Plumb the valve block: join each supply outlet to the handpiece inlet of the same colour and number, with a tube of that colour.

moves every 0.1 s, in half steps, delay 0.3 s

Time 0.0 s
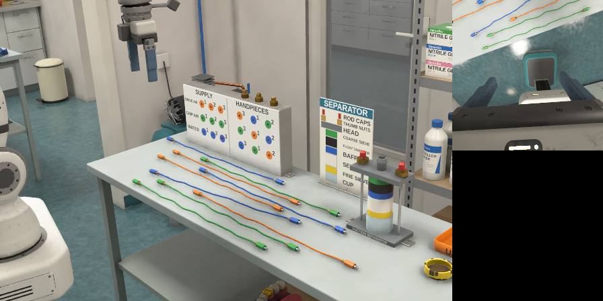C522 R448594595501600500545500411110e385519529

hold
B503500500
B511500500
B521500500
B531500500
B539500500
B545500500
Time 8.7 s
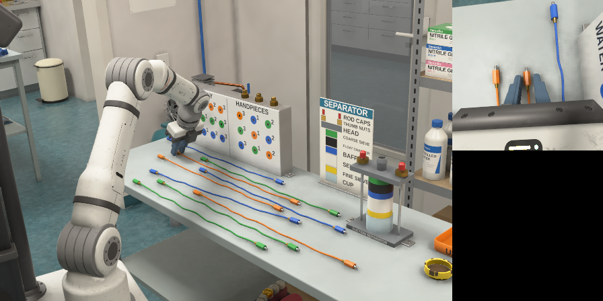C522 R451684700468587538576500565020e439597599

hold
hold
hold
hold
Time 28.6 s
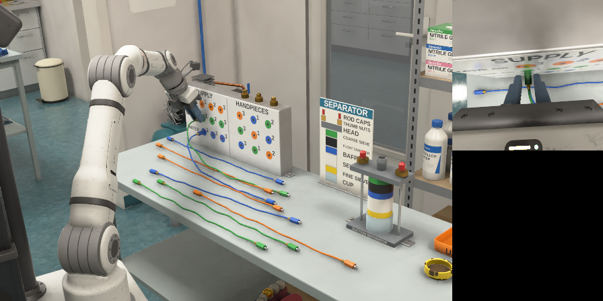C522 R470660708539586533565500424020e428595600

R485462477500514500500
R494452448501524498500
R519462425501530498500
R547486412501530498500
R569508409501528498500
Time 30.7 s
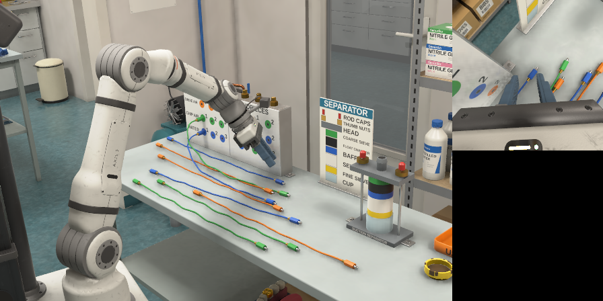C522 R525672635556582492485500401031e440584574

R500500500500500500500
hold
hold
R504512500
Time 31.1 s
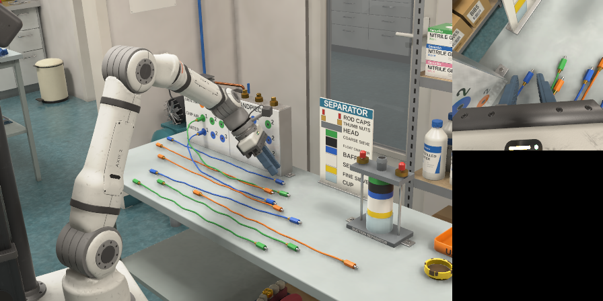C522 R526676634556582487478500403031e443586577

R508524497500502500500
R508530497
R503528499
R500524500
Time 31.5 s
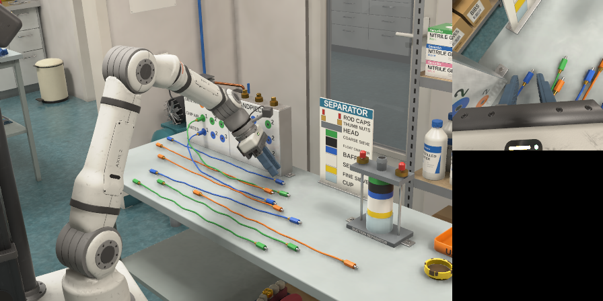C522 R526678634556582487478500402031e443586577

R500522500
R500512500
hold
R500500500
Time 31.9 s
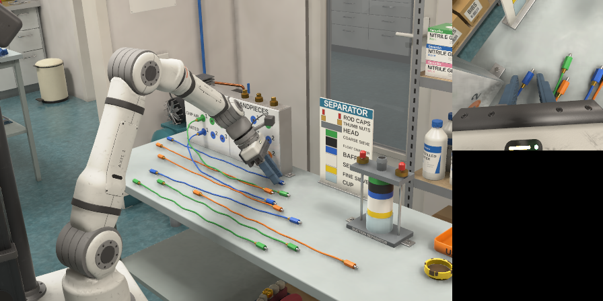C522 R527683634556582487477500403031e445588579

R500500500500500500469
hold
hold
hold
hold
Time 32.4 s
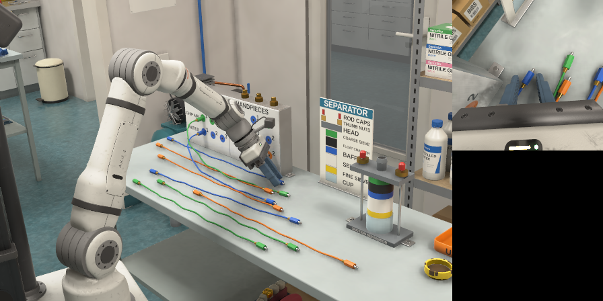C522 R527684634556582487477500403025e446588580

hold
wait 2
R500480500500496500500
R498456504500488500500
R485430513502476501500
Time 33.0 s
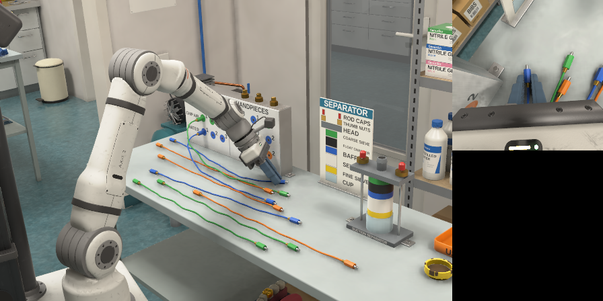C522 R527684634556582487477500403012e446588580

R464426527502466501500
R438444545500456500500
R419470561500452500500
R409486569500452500500
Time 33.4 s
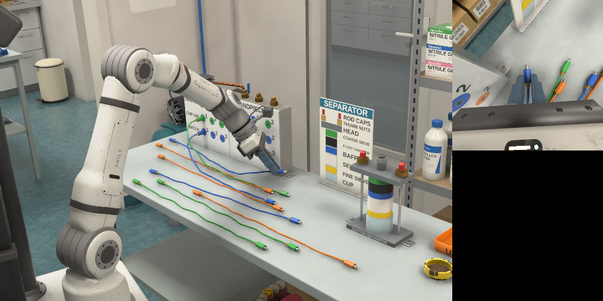C522 R525675635557582494489500401012e443585576

R406488570500452500500
R404490569500450500500
R407492568501450503500
R426502564501450503500
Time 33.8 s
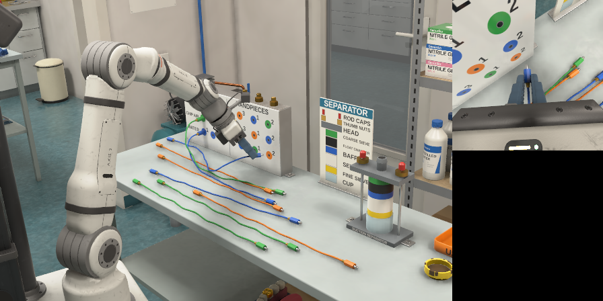C522 R509669648556582512521500402012e434581570

R450514560501454503500
R481524544502464501500
R502524528500476500500
R508514511
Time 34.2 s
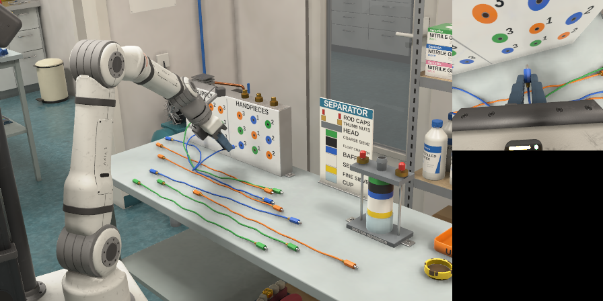C522 R492668661549582530554500416012e428580568

hold
R500500500
hold
R502500501
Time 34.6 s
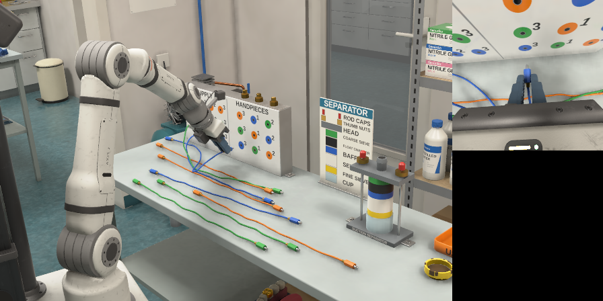C522 R492672666543582537565500424012e430581571

R513500511
R524500523502500501500
R530500526
R527500522
R524500519502500496500
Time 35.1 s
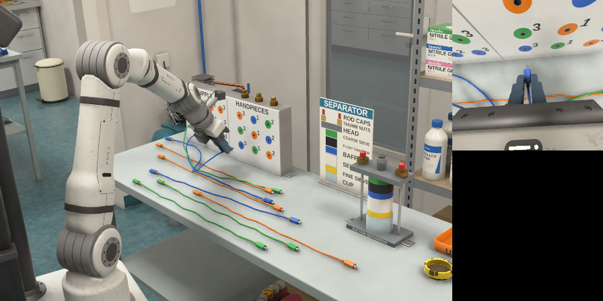C522 R492672667544582537565500424012e431581572

R523502520
R524502519504500497500
R529502523504500495500
R527502522
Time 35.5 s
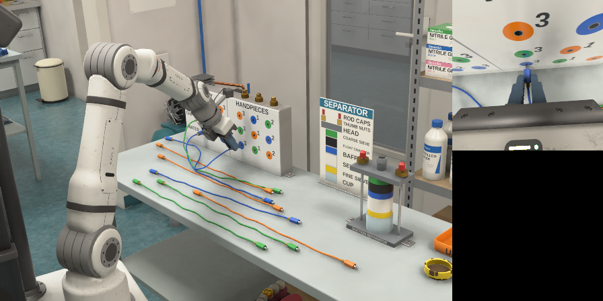C522 R498672672544582538565500424012e434583576

hold
hold
R514500511504500497500
R508500506
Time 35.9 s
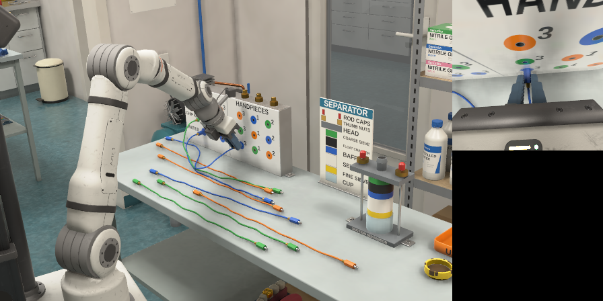C522 R499672673544582537565500424012e435584578

R504500502503500499500
R498498499500500500500
R496498498
hold
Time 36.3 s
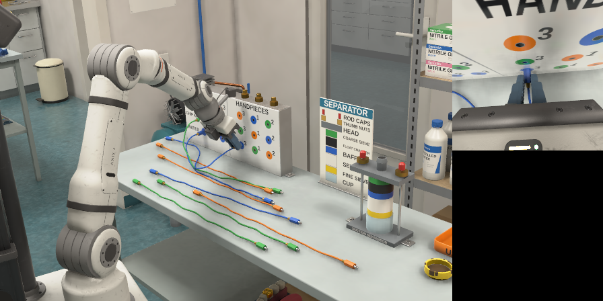C522 R499672673544582538565500424012e435584578

hold
R496498498500498500510
R496498498500498500508
R496498498500500500500
hold
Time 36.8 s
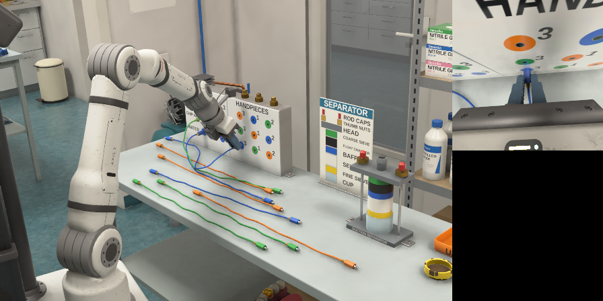C522 R499672673544582537565500424012e435584577

hold
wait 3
R491484491500508500500
R484466479499518502500
R485450457499534502500
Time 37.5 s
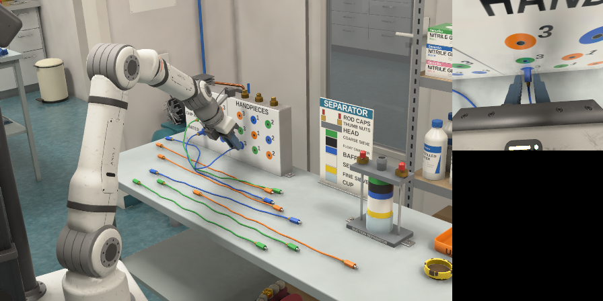C522 R499672673544582538565500424020e434584577

R501452438498548504500
R529474418496556503500
R555498406496560503500
R570514398498562504500
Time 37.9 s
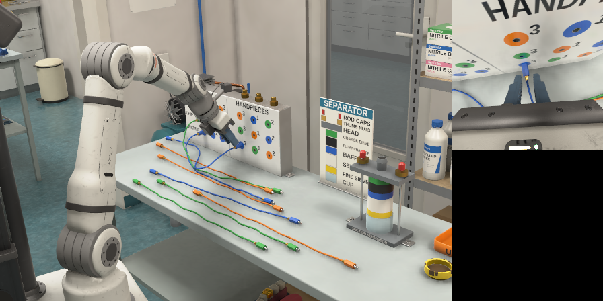C522 R497666669547582532556500417020e431582574

R571516396498564504500
R571514396498564504500
R570514398498562504500
R570516398501562503500
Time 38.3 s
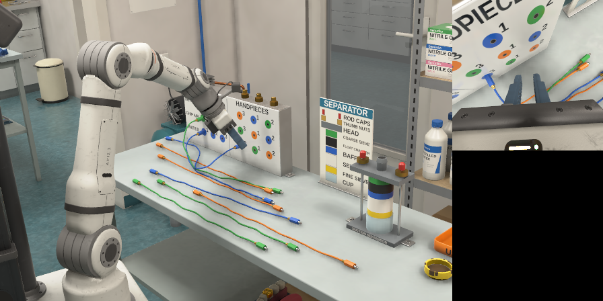C522 R506664651554584510518500402020e432581570

R565518403501562503500
R553528419501560503500
R538540441501556503500
R520542468499544502500
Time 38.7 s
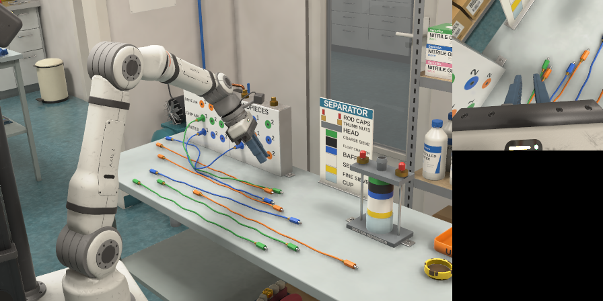C522 R520667630550585487474500403020e438582570

R506534487499530502500
R499520497
R497506501500504500500
R500500500
